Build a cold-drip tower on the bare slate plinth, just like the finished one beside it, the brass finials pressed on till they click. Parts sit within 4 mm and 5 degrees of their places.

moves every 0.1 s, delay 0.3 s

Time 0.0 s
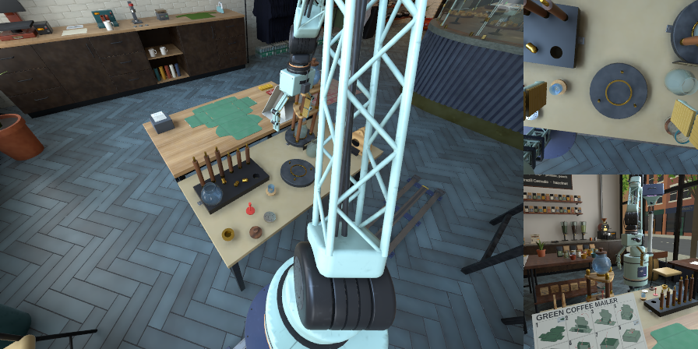C549 R536634447500600500580500560176e535468361

hold
B500497500
B500489500
B500477500
B500465500
B500455500
B500447501
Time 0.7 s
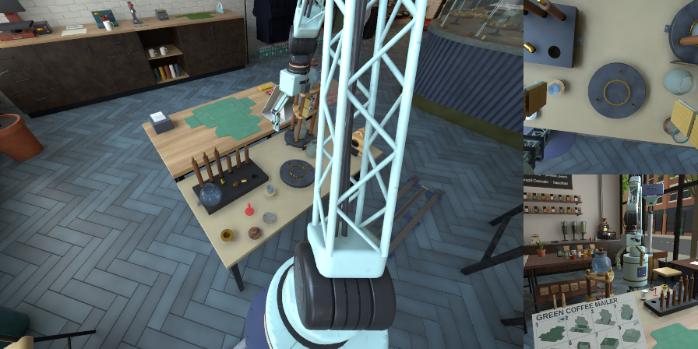C549 R536634447500600500580499560176e535467362

B500441501
B500437500
B499436500
B499437500
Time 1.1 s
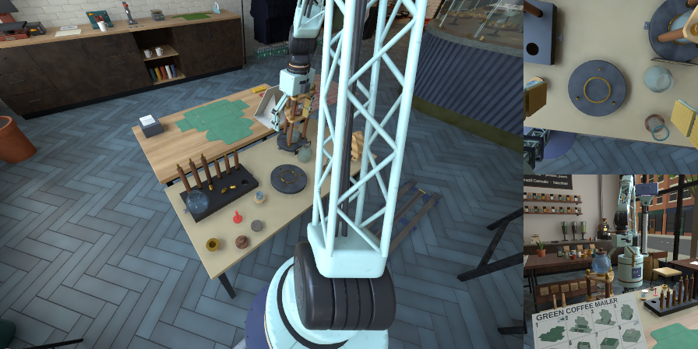C549 R536634447500600500580500560176e535467361

B500441501
B500446501
B500454500
B500463500
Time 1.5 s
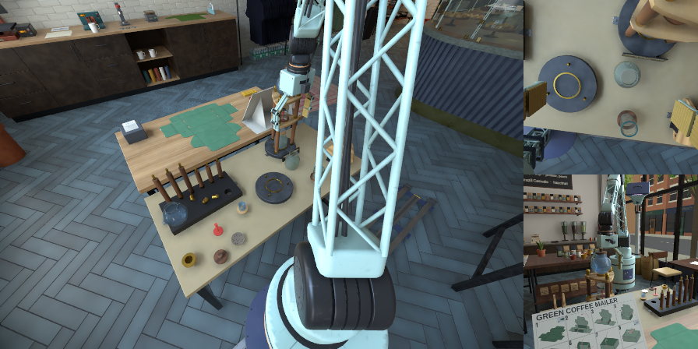C549 R536634447500600500580500560176e535468361

B500473500
B500485500
hold
hold
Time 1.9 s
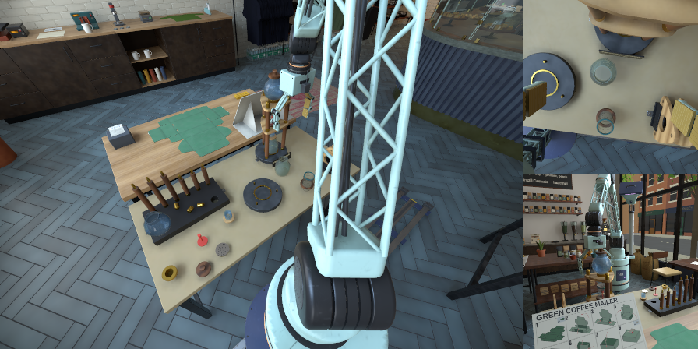C549 R536634447500600500580501560176e535468362

hold
hold
hold
R499502499
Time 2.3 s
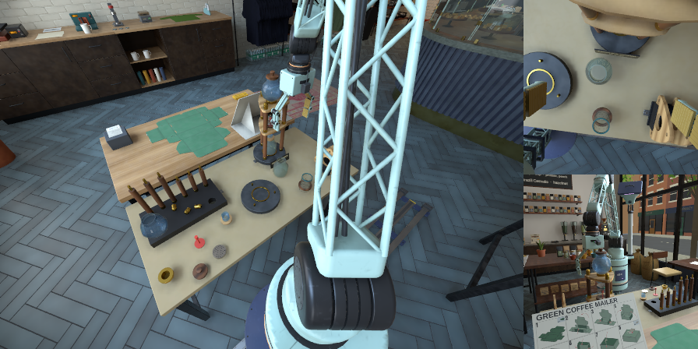C549 R536634447500600500580500560176e535468362

R497506498500501500490
R495517497500503500500
R494529496500504500460
R492542494500506500460
R490550492500509500460
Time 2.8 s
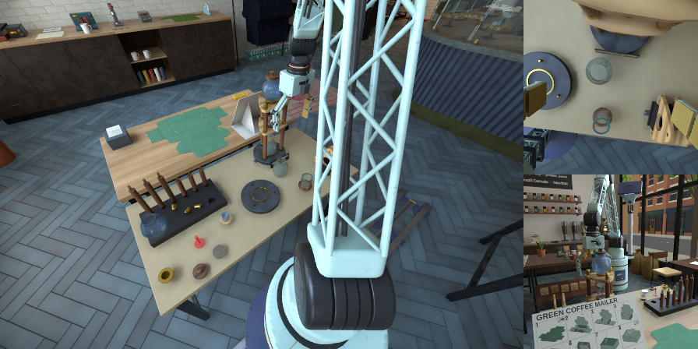C549 R535636446500600500580500560169e535469363

R490554492501511500460
R490555493501510500460
R492551494501509500466
R494546495501507500500
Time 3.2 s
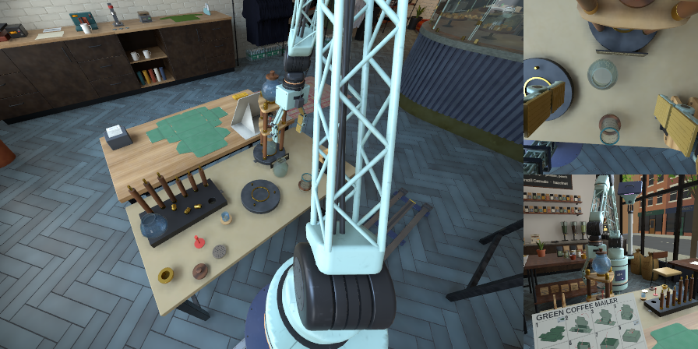C549 R532654443500600499586500550121e532477374

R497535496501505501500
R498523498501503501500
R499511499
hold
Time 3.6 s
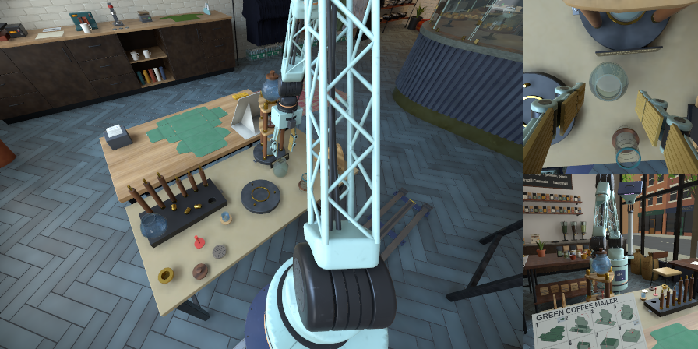C549 R528675441501600499592500539080e530488386

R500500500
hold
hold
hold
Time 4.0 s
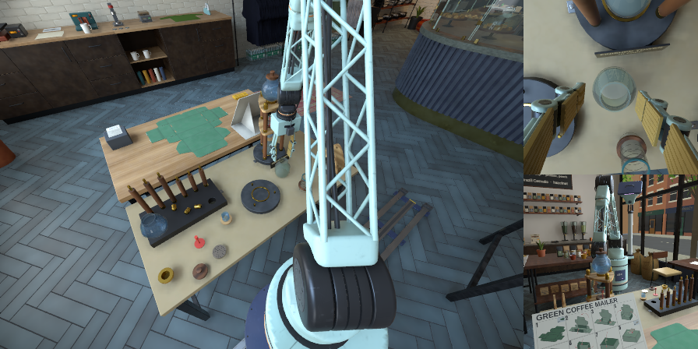C549 R528680441500600500593500538080e530490387

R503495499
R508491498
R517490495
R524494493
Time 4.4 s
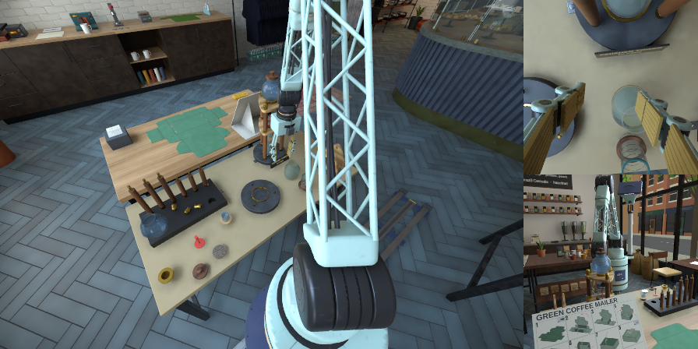C549 R528680441500600500593500538080e530489387

R528500491
R527504492
R519508494
R510509497
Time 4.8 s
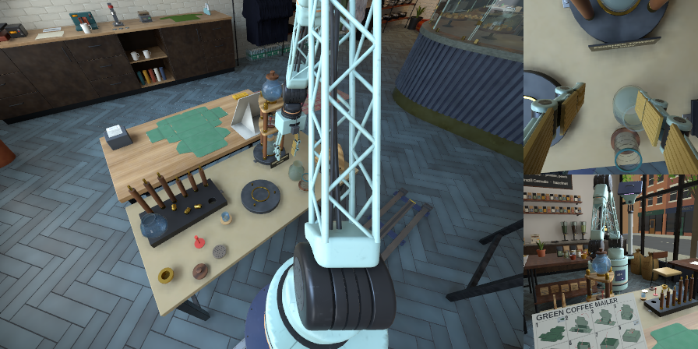C549 R536676438500600500593500538080e537487384

R503506499
hold
R500500500500500499500
R500500500
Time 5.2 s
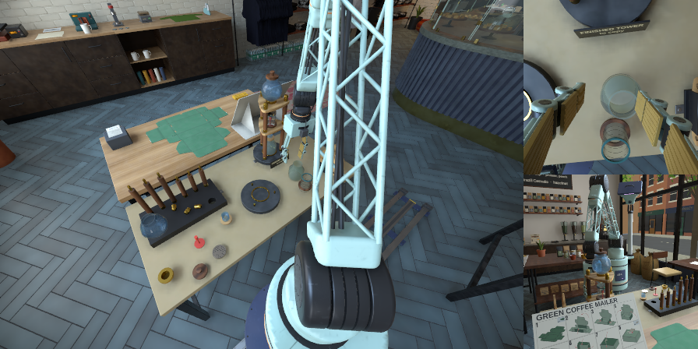C549 R543680436499600500593501538080e541488386

hold
hold
hold
hold
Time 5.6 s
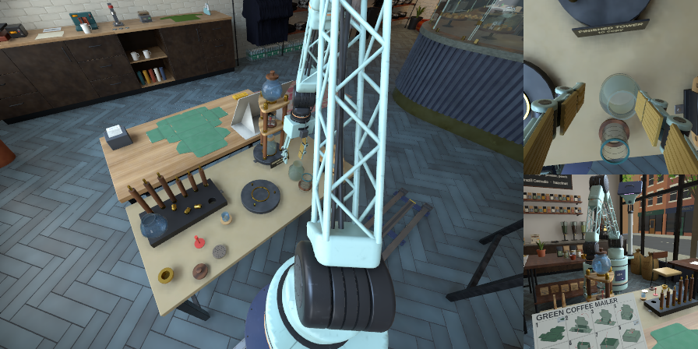C549 R543680436500600500593500538080e540488386

R499500500
hold
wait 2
R503494499
R507490498
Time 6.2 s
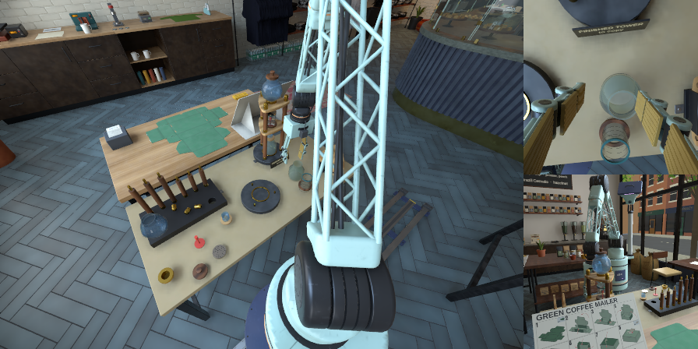C549 R543680436500600500593500538080e540488386

R514491496
R518498495
R516506495
R509510497
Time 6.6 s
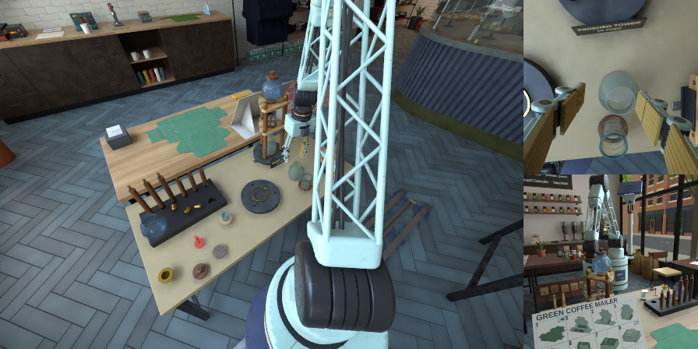C549 R546677435500600500593500538080e542486383

R503508499
hold
hold
R500501500
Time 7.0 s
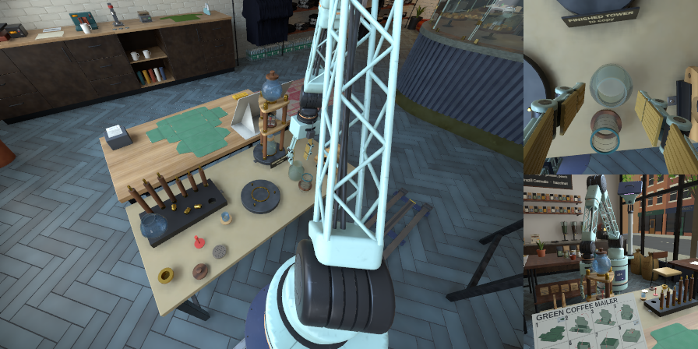C549 R550680434500600500593500538080e546488385

hold
hold
R500505500
R500510500
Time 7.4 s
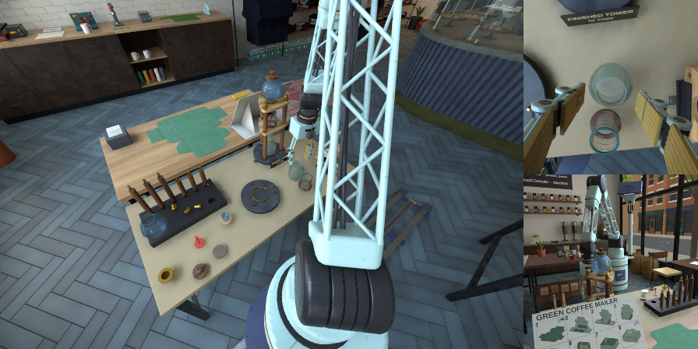C549 R550680434500600500593500538080e545488385

R500516500
R500518500
R500516500
R500511500
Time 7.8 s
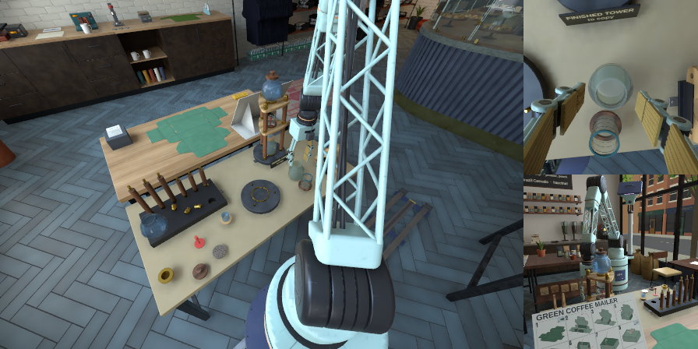C549 R550684434500600500593500538080e546491387

R500505500
hold
hold
R500500500500500500460
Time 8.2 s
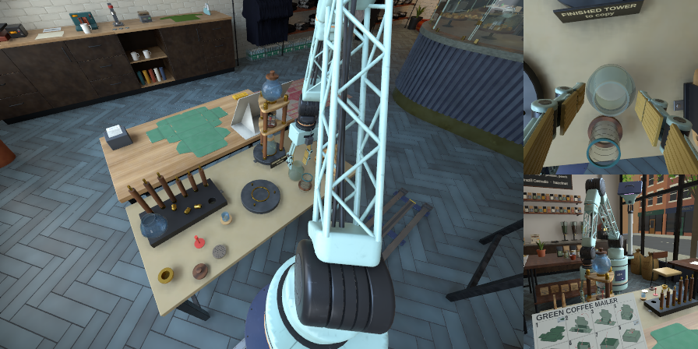C549 R550689434500600500593500538080e546494391

R500500500500500500460
R501500500500500500460
R501500500500500500460
R500500500500500500460
R500500500500500500490
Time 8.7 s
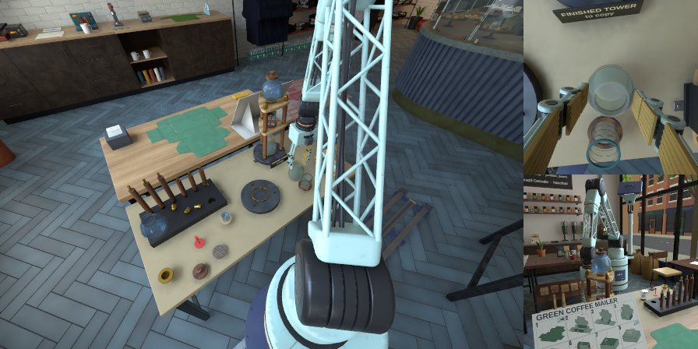C549 R550689434500600500593500538056e546494391

R500499500500500500490
R499492499500500500490
R496483497
R488474491
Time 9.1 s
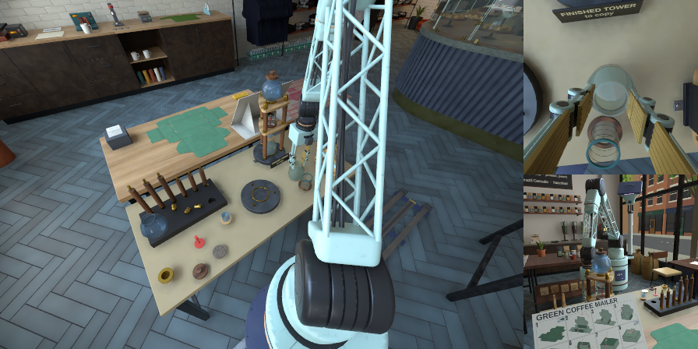C549 R550689434500600500593500538051e546494391

R478470484
R467473477
R461480472
R458488470
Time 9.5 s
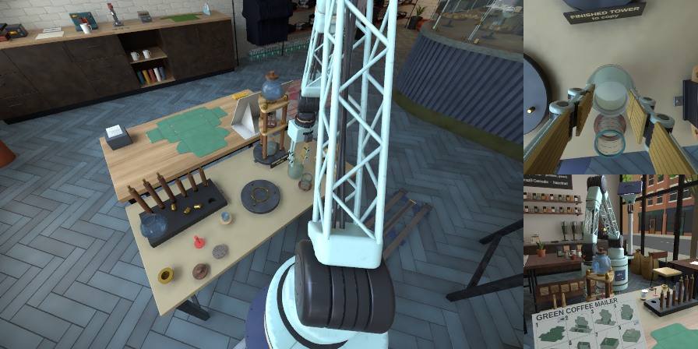C549 R545679430500600501593499538051e542486383

R457492468
R456495468
R456497468
R456499468
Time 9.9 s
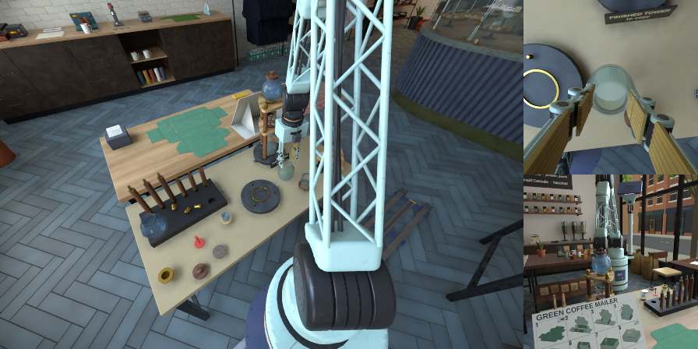C549 R528673418501600502593498537051e529478375

R457502468
R460507470
R465510475
R477513483
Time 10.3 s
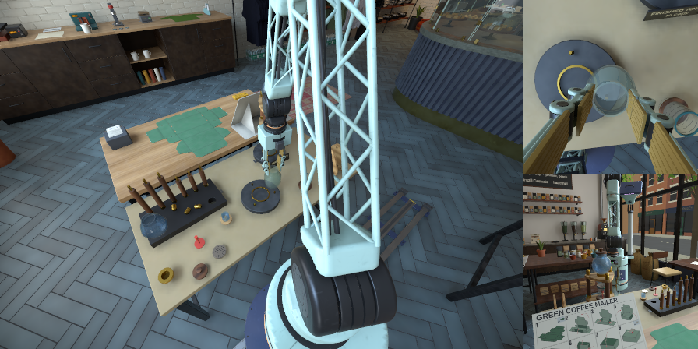C549 R510673404502600502593498538051e515475370

R488513490
R496509497
R499504499
hold
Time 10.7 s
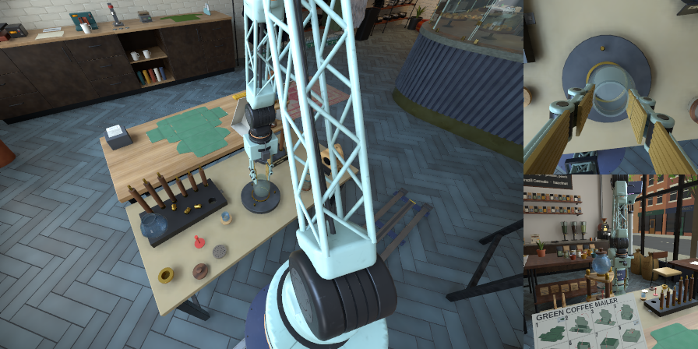C549 R499677397501600501593499538051e505478370

hold
hold
R500500500
R499501500
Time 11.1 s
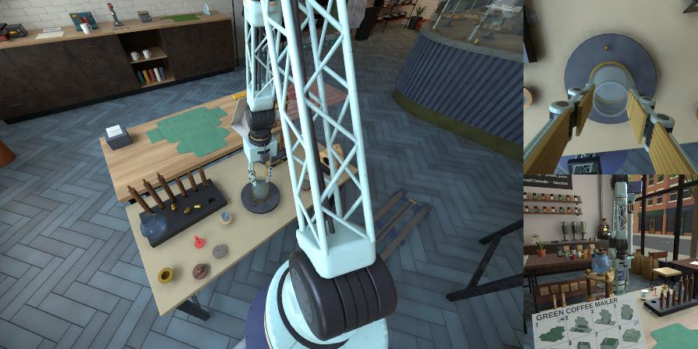C549 R499679396500600500593500538051e506479372

R499503500
R500504500
R500504500
R500504500
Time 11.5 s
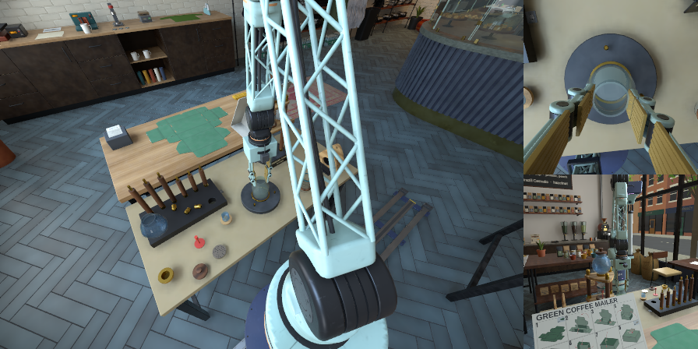C549 R499679396500600500593500538051e505479372

R500504500
R500504500
R500504500
R500504500
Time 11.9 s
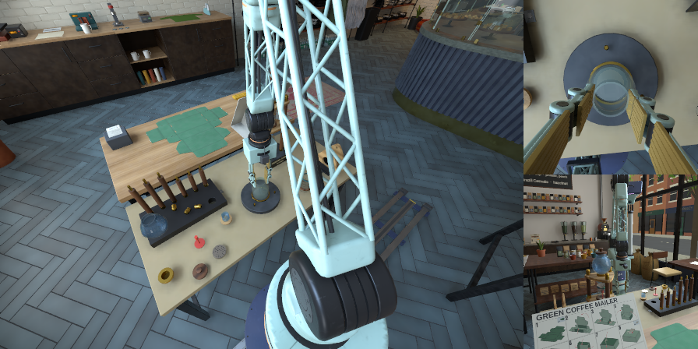C549 R499681396500600500593500538051e505481374

hold
R500499500
hold
hold
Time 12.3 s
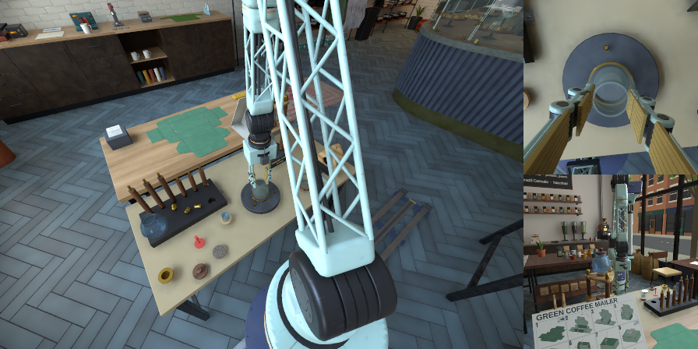C549 R499682396500600500593500538051e504482375

R500500500
hold
hold
R500500500500500500521
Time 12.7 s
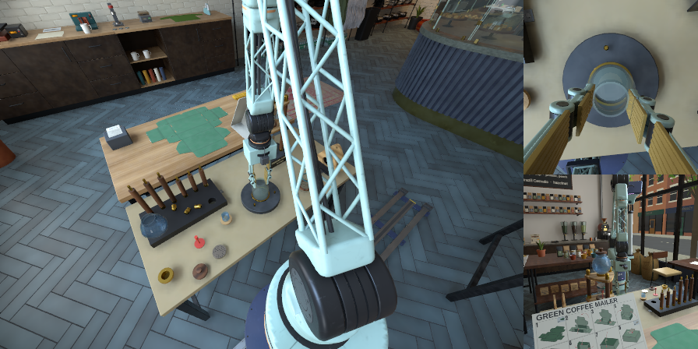C549 R499682396500600500593500538051e504482375

hold
hold
hold
hold
hold
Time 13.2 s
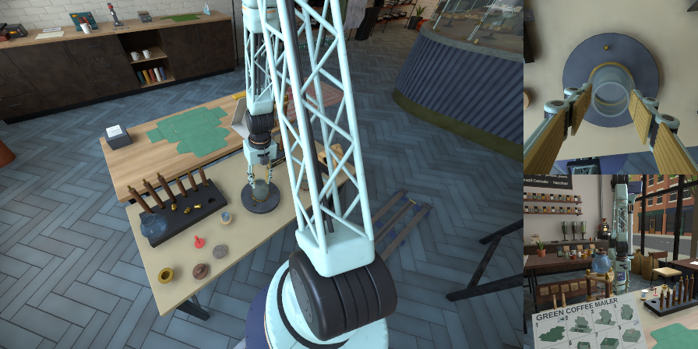C549 R499682396500600500593500538072e504482375

R500495500
R500487500
R498478498500499500500
R494472495
R487476488500497500503
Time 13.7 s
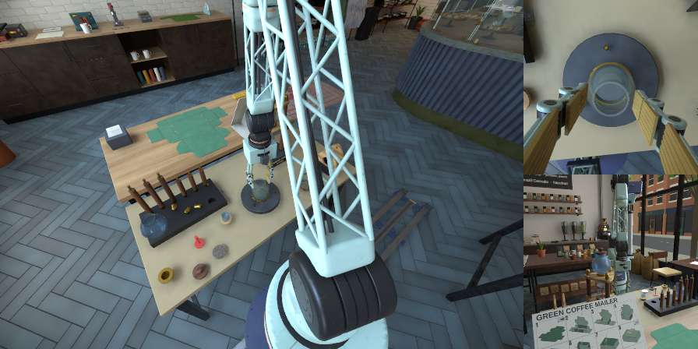C549 R499680396500600500593500538072e505480373

R477485481500496500500
R468499474499495500505
R463509468499494500500
R461517466499492500503
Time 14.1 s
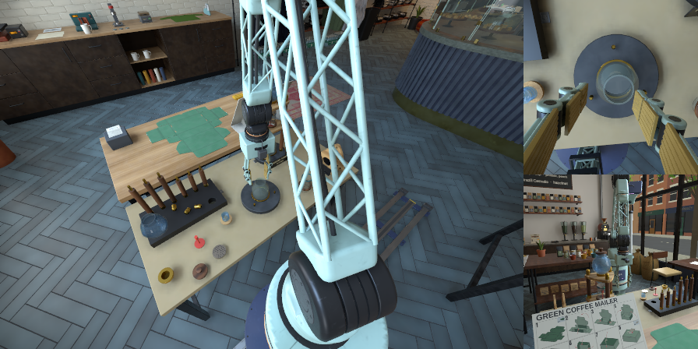C549 R493670392500600501591500541075e503472362

R460521466499492501500
R461523467499492501500
R463525467499493501500
R465524469499494501500
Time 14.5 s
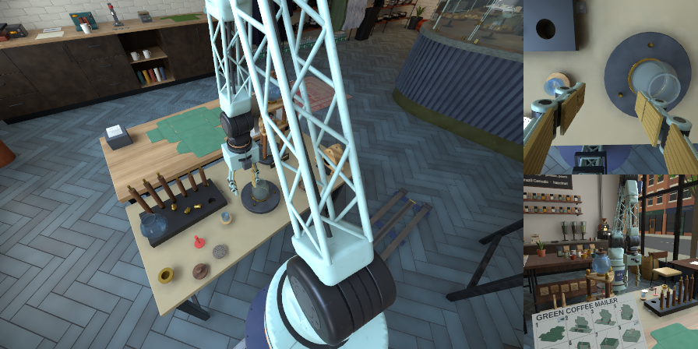C549 R477676378501600501586499550080e486475359

R468524472500494500500
R474521479500496500500
R482517486500498500500
R490511493500499501500
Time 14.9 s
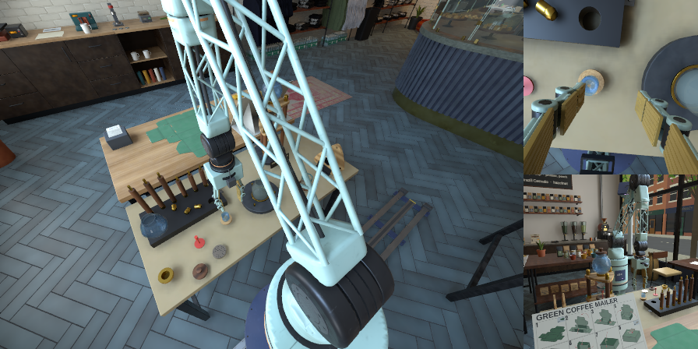C549 R462686365500600500581500559080e467484359

hold
hold
hold
hold
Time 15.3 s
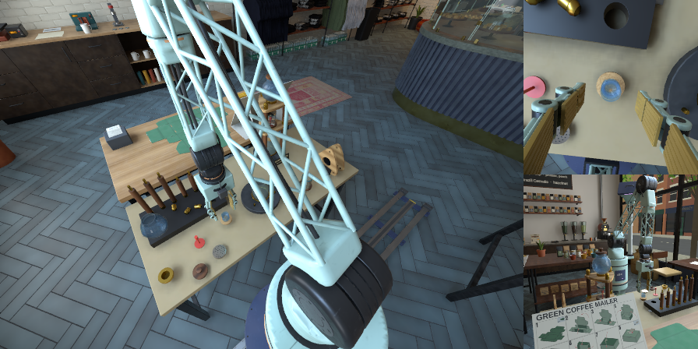C549 R457692361501600500580499560080e459489358

hold
hold
R501501500
hold
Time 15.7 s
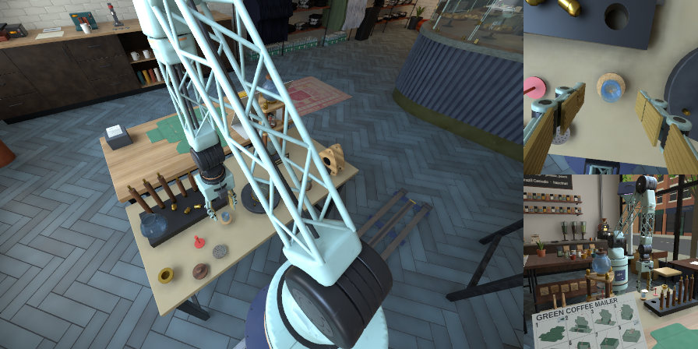C549 R457691361500600500580500560080e459489359

hold
hold
R500508501
R500517501
R499528501
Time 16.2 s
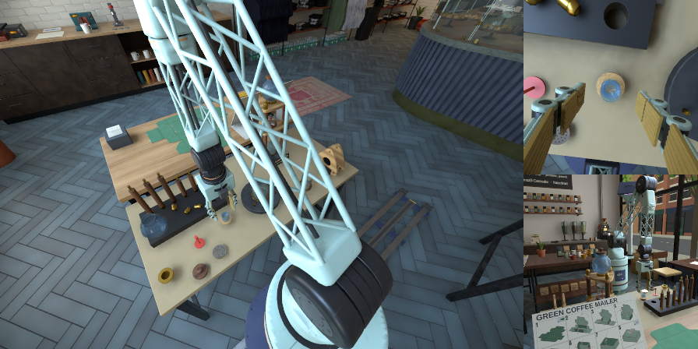C549 R458692361500600500580500560080e459489359

R500532500
R500528500
R500520500
R500509499
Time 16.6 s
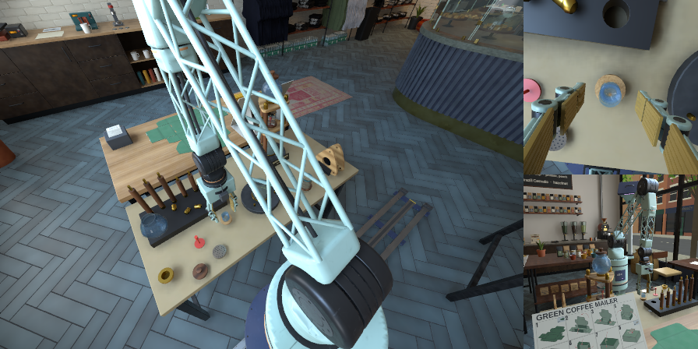C549 R457700361500600500580500560080e453499366

R500504500
hold
R500499500500500500460
R500500500500500500460
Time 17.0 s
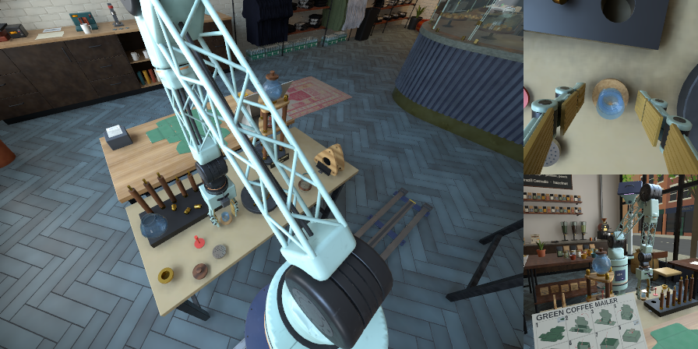C549 R458708361500600500580500560080e451505369

R500500500500500500460
R500500500500500500460
R500500500500500500460
R500500500500500500490
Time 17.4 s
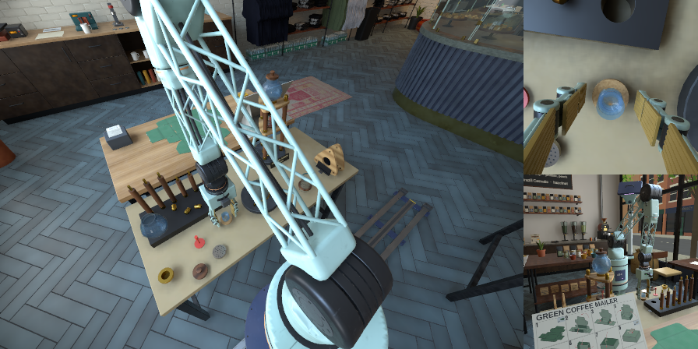C549 R457707361500600500580500560064e450505370

R500499500500500500490
R501491500500500500490
R502481501
R505469504
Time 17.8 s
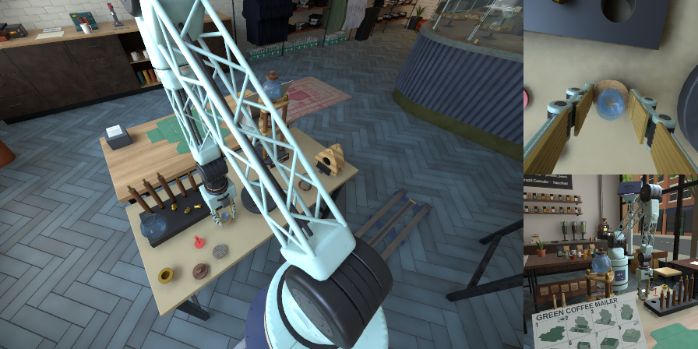C549 R457707361500600500580500560054e451505369

R510460509
R518456516
R524457521
R530463526
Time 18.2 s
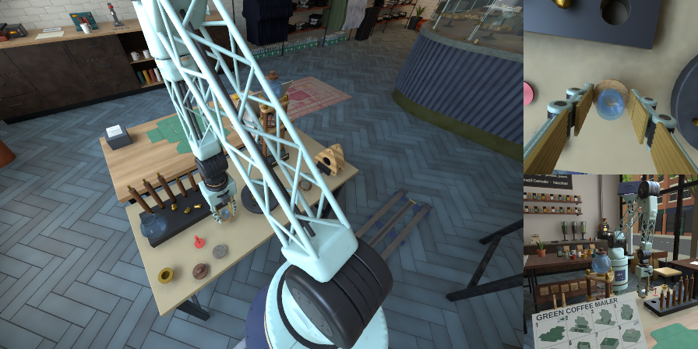C549 R459698362500600501580500560054e459493364

R534469529
R538475532
R540478534
R541481535
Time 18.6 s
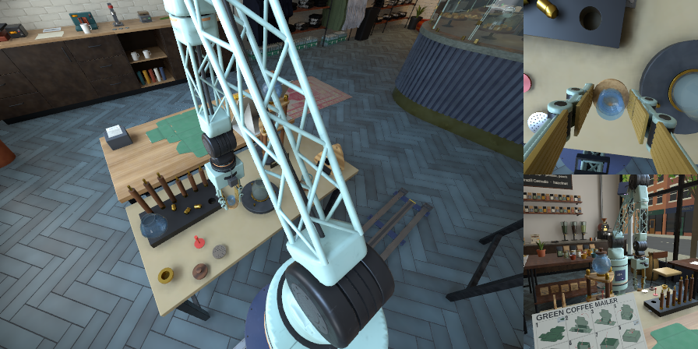C549 R470681372500600500580500561054e480478359

R541484535
R539490533
R534497529
R523505520
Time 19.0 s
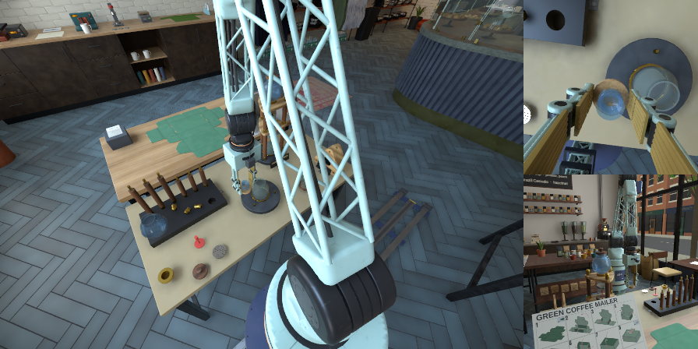C549 R486671385498600499580502560054e500472361

R513510511
R506509504
hold
hold
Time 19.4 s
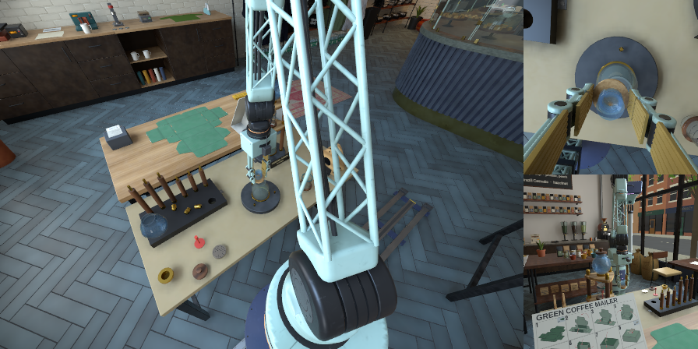C549 R498671396499600499580502560054e508473366

hold
hold
R499501501
R499502501500500501500
